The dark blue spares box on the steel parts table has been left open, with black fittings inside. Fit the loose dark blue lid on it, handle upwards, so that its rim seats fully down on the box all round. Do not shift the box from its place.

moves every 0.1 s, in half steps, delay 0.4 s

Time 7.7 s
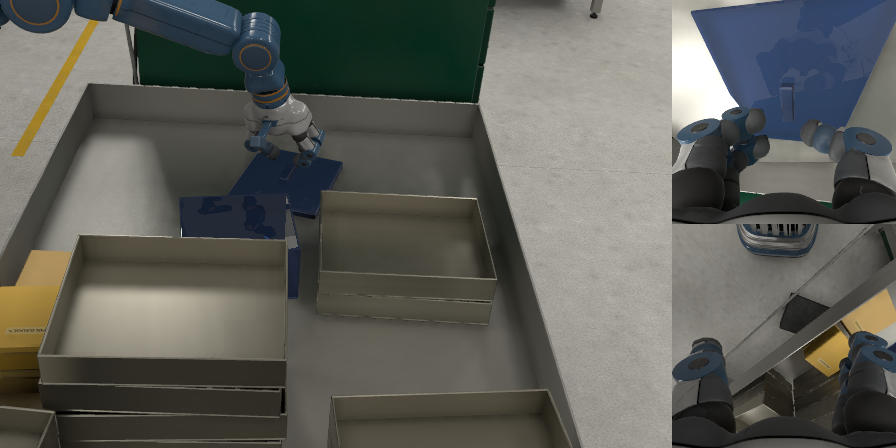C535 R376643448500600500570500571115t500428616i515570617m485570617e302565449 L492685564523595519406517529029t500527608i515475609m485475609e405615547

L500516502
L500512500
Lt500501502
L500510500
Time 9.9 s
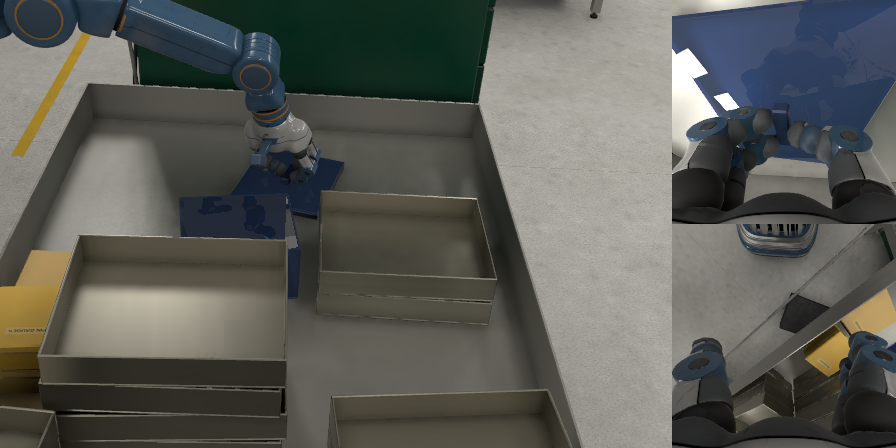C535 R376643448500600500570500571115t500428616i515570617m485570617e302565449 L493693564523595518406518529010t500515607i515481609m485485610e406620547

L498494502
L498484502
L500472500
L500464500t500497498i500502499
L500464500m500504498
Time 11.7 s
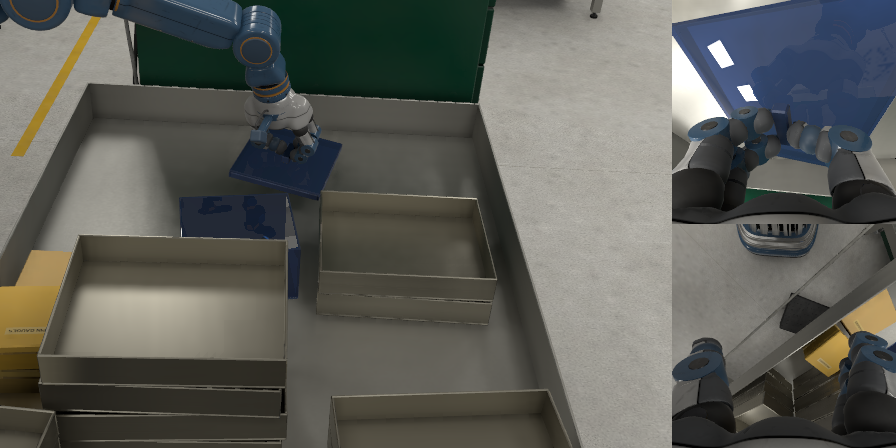C535 R376643448500600500570500571115t500428616i515570617m485570617e302565449 L493682564523596518406517529008t500514606i515482609m484486610e405614547

L486454452498534498500
L483468437498536498500
L482480431498536498500
L483488429498536498500
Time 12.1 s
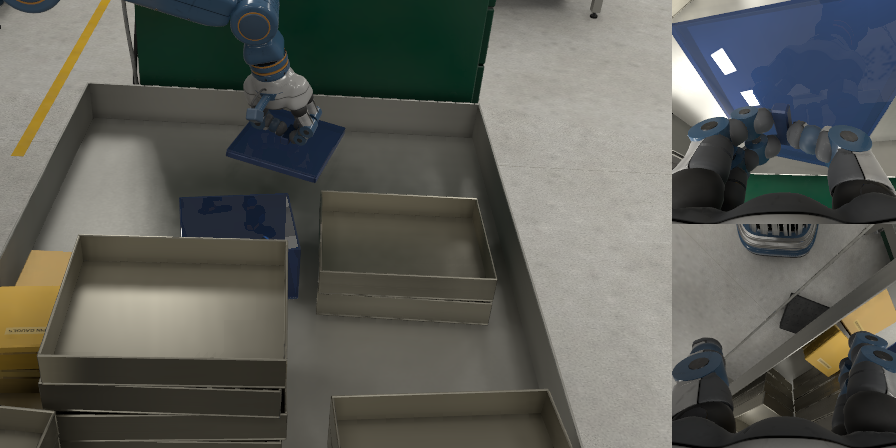C535 R376643448500600500570500571115t500428616i515570617m485570617e302565449 L492672563525595517408518536008t500514606i515482609m485486610e403607548

L481494428497536497500
L481498428497538497500
L481498426498538498500
L481498426498536500500
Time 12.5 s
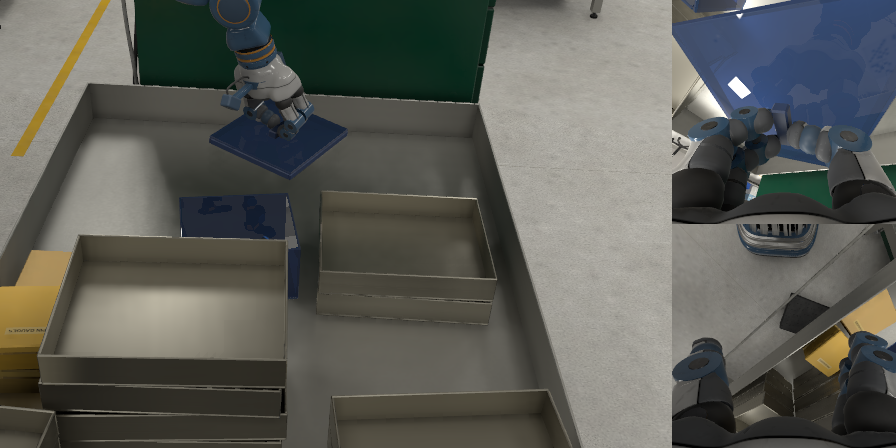C535 R376643448500600500570500571115t500428616i515570617m485570617e302565449 L489664550530595508422520559008t500514606i515482609m484486610e397594546

L483498429496536499500
L482500431496536499500
L482500431496536499500m501506496
L484500433496538499500
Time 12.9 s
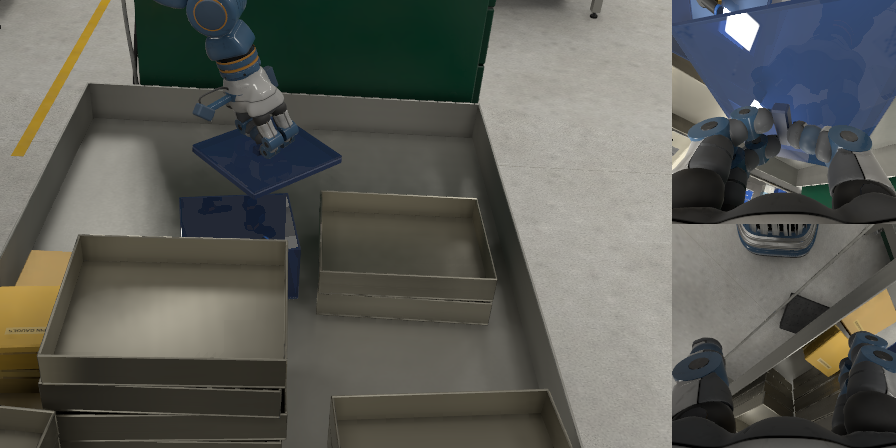C535 R376643448500600500570500571115t500428616i515570617m485570617e302565449 L485664534533594497442523578008t500514606i515482609m484486610e394587545

L484502441497536497500
L486504450497528497500t500498499i500503498m501504497
L489504457498522500500
L491508467498514502500
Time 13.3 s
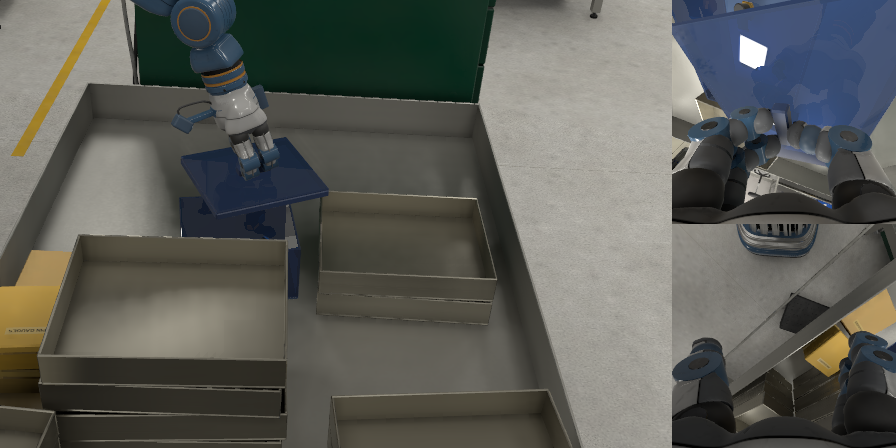C535 R376643448500600500570500571115t500428616i515570617m485570617e302565449 L481664518532594486466525591008t500514606i515482609m485486610e393586544

L493510476500508500500
L497508487
L497506493500500500500
hold
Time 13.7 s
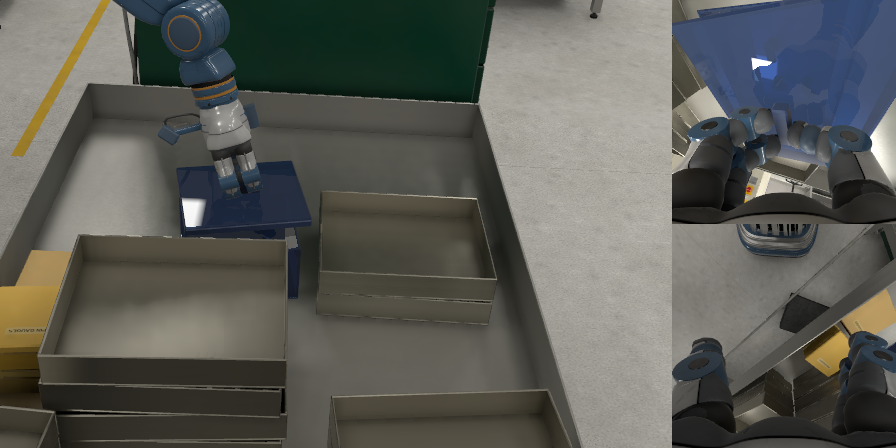C535 R376643448500600500570500571115t500428616i515570617m485570617e302565449 L478665507529593477488527595008t500514607i515482609m485486610e394587543

hold
hold
hold
L502510502498500500500
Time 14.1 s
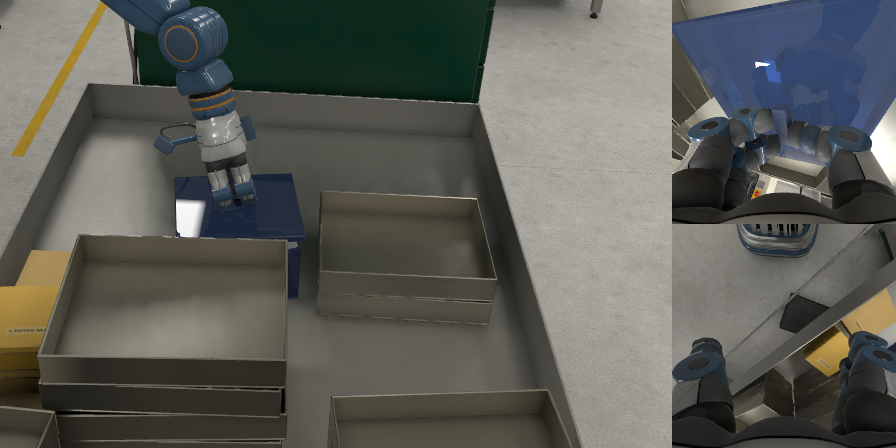C535 R376643448500600500570500571115t500428616i515570617m485570617e302565449 L477667503528593476491527596008t500514607i515482609m485486610e395588542

L502520502
L502520502498500500500
L500512502
L498508502
L500508500
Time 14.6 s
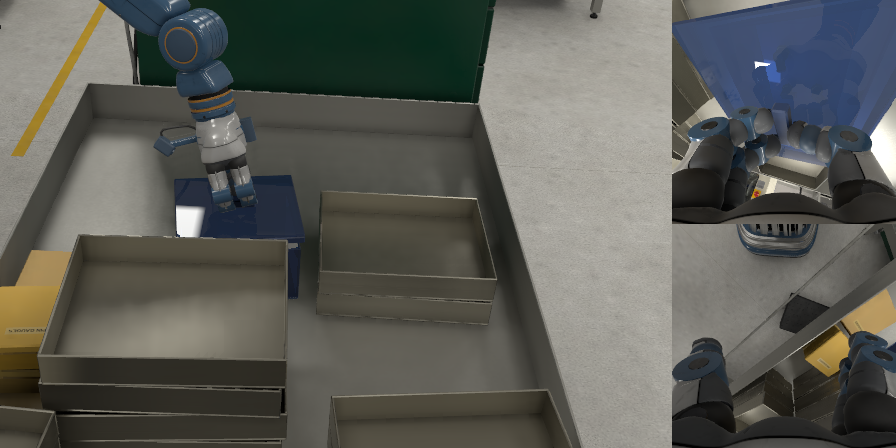C535 R376643448500600500570500571115t500428616i515570617m485570617e302565449 L477668503528593476491528596008t500514607i515482609m485486610e395589542

L500510500
L500512500
L500510500
L500506500
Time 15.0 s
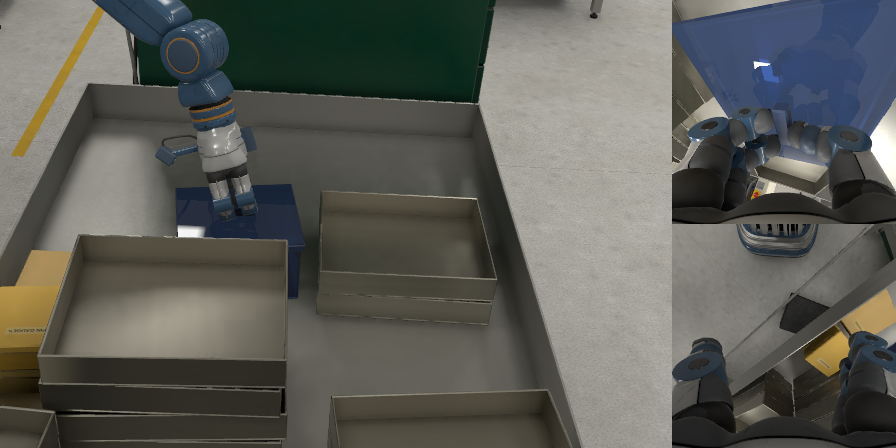C535 R376643448500600500570500571115t500428616i515570617m485570617e302565449 L478671503528593475491529595008t500514607i515482609m485486610e396590542

Lm500505496
Li500504498
Lt500497499m501506496
hold
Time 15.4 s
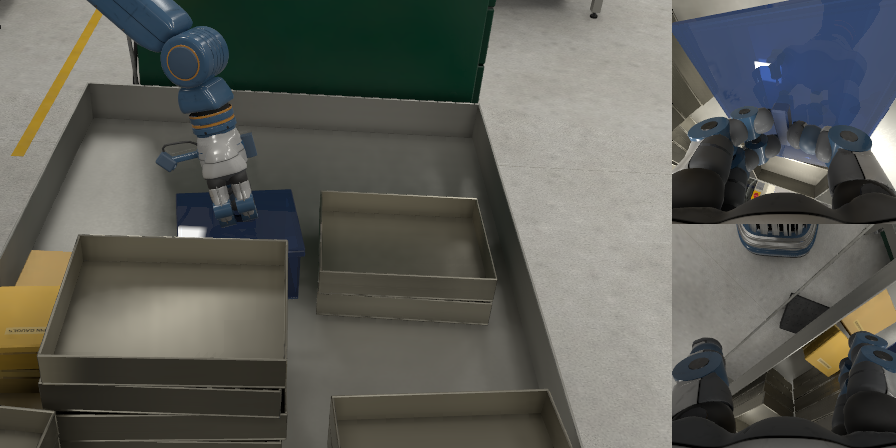C535 R376643448500600500570500571115t500428616i515570617m485570617e302565449 L478673503528593475491529595008t500514606i515482609m485486610e396591542

Lt500498499i500503498m500505497
Lt500499500i500501499m500502499
L500502500t500501500i500499500m500499500
L500500500t500502500i500499500m500498500
Lt500503500i500498500m500498500
L498498500t500503500i500498500m500497500
L498494500t500508501i500494500m500493500
L498482502t500515501i500489500m500488500
L493466503t500516501i500485501m500484500
L485438505t500513501i500490500
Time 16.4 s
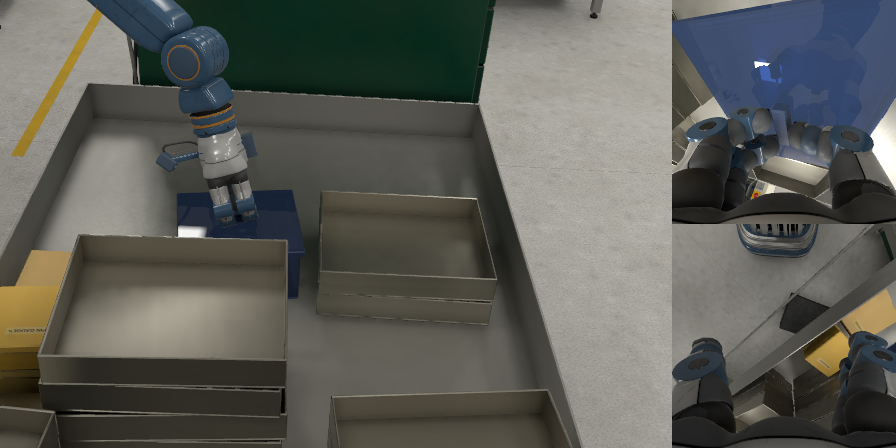C535 R376643448500600500570500571115t500428616i515570617m485570617e302565449 L478673503528593475491529595010t500515606i515480610m485485610e396591542

L474416507i500495500
L461408510i500499499
L455412511
L459434510
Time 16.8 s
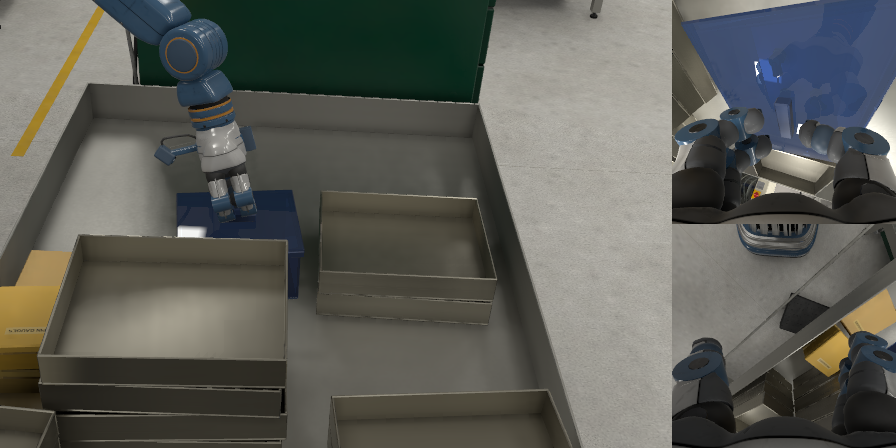C535 R376643448500600500570500571115t500428616i515570617m485570617e302565449 L477670503528593475491528595032t500527607i515471610m485475610e395589542

L472460508
L485484505
hold
hold
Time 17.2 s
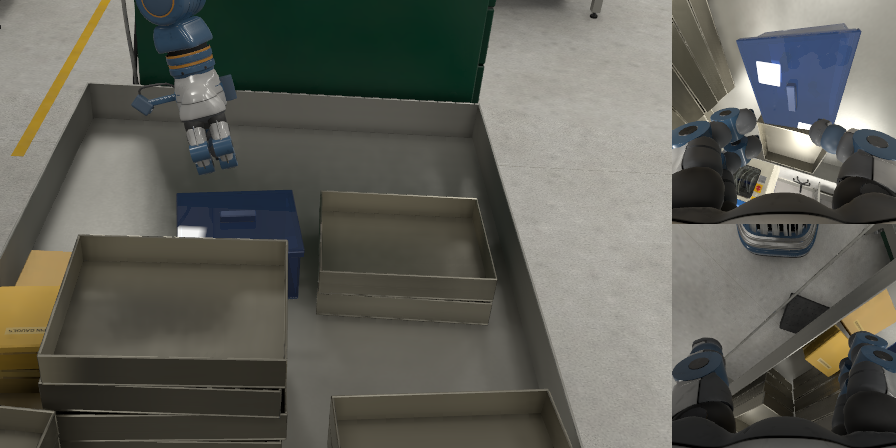C535 R376643448500600500570500571115t500428616i515570617m485570617e302565449 L469651505528593475491529595045t500535608i515467609m485467610e386576546

hold
hold
hold
hold
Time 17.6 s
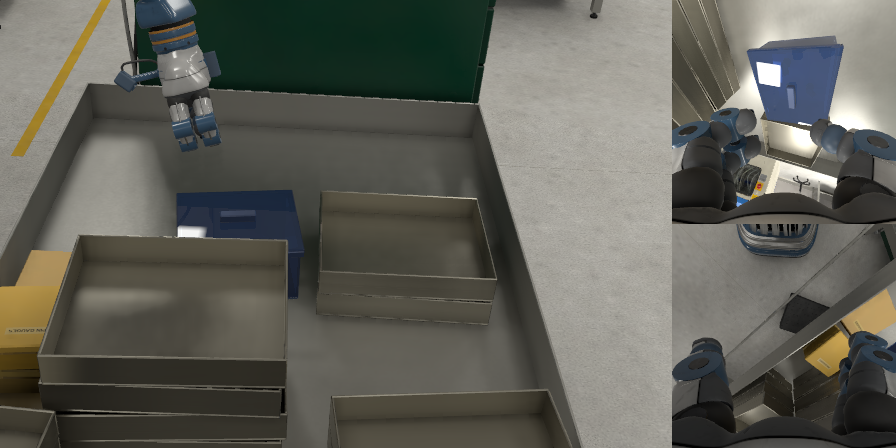C535 R376643448500600500570500571115t500428616i515570617m485570617e302565449 L465646506528593475491529595046t500535608i515467609m485466610e381572548

L500498500
hold
hold
hold
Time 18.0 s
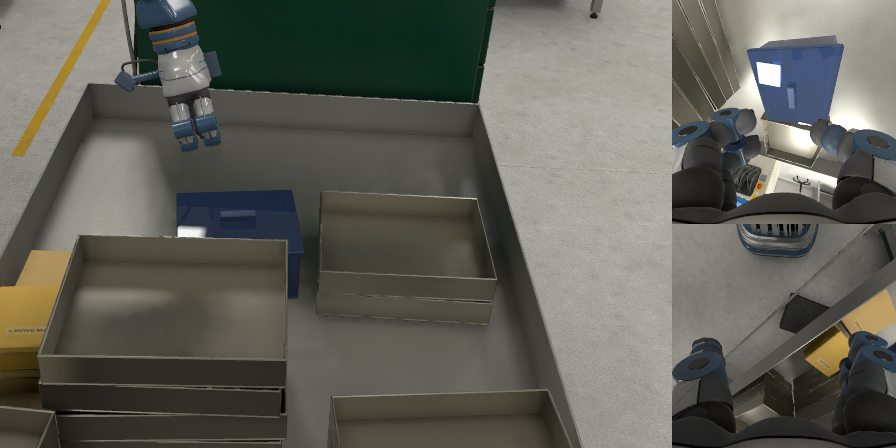C535 R376643448500600500570500571115t500428616i515570617m485570617e302565449 L465646506528593475491529595046t500535608i515467609m485466610e382572548

hold
hold
hold
hold
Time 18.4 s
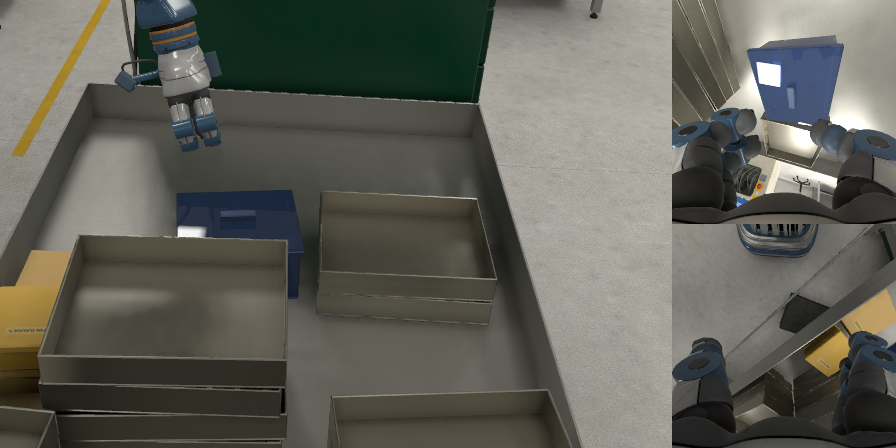C535 R376643448500600500570500571115t500428616i515570617m485570617e302565449 L465646506528593475491529595046t500535608i515467609m485466610e382572548

done
